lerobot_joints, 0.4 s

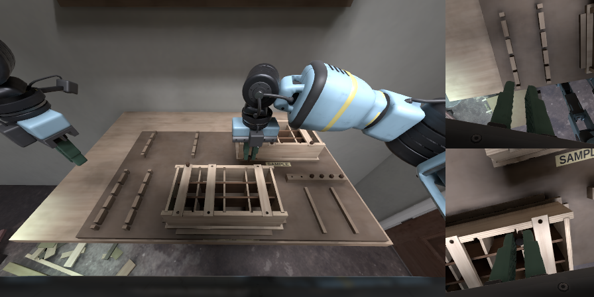R joints 114 25 -84 99 -86 97 -105, 473 -81 1036, 0 -1 -100, -1 -100 1, 11. L joints 124 69 -81 118 104 -106 26, 399 344 1108, 0 1 -100, -42 -91 0, 16. Torso joints 451. Base. Head 0 45. Camera 169 0 1368, 71 0 -71, 0 -100 0
{"right_j1.pos": 114.1, "right_j2.pos": 24.7, "right_j3.pos": -83.9, "right_j4.pos": 99.0, "right_j5.pos": -86.5, "right_j6.pos": 97.5, "right_j7.pos": -104.8, "right_grip.pos": 10, "left_j1.pos": 123.8, "left_j2.pos": 68.9, "left_j3.pos": -81.0, "left_j4.pos": 117.6, "left_j5.pos": 103.9, "left_j6.pos": -106.4, "left_j7.pos": 26.1, "left_grip.pos": 14, "t1.pos": 450.9, "forward.pos": 0.0, "left.pos": 0.0, "turn_left.pos": 0.0, "pan.pos": 0.1, "tilt.pos": 44.9}

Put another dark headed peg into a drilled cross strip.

{"right_j1.pos": 113.9, "right_j2.pos": 10.6, "right_j3.pos": -84.3, "right_j4.pos": 88.7, "right_j5.pos": -87.4, "right_j6.pos": 96.5, "right_j7.pos": -101.5, "right_grip.pos": 0, "left_j1.pos": 123.6, "left_j2.pos": 68.9, "left_j3.pos": -81.1, "left_j4.pos": 117.6, "left_j5.pos": 103.8, "left_j6.pos": -106.2, "left_j7.pos": 26.1, "left_grip.pos": 14, "t1.pos": 451.4, "forward.pos": 0.2, "left.pos": 0.0, "turn_left.pos": 0.0, "pan.pos": 0.2, "tilt.pos": 44.8}
